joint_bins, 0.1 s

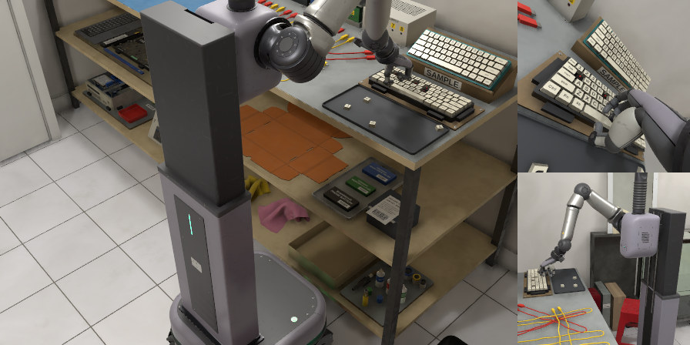R joints 132 4 13 115 -127 -30 142, 505 -118 48, 0 1 -100, 96 -29 0, 11, tips 14 23 90, 14 56 91, 6 36 62, -8 34 56. Torso joints 799. Base. Camera -784 -1043 976, 50 60 -62, 75 -66 -4

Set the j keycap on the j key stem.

129 120 143 133 166 107 147 36 128 128 128 128 128 128 128 128 128 128 128 128 128 128 128 128
